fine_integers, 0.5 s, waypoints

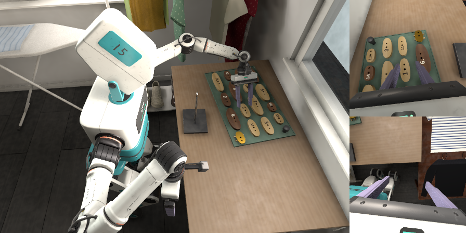R 320 -340 1093, 0 0 -100, 0 -100 0, 128. L 642 253 875, 17 -55 -82, -95 -30 1, 55. Base. Camera 366 -593 1866, -8 59 -80, 99 11 -2
32004,-33966,109251,-31401,-9,-17,12800,64154,25327,87547,21780,-15886,6773,5497,0,0,0

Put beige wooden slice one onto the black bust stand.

32008,-33931,109248,-31405,-12,-13,12800,65831,25368,85008,21889,-15853,6877,5197,-2,3,4
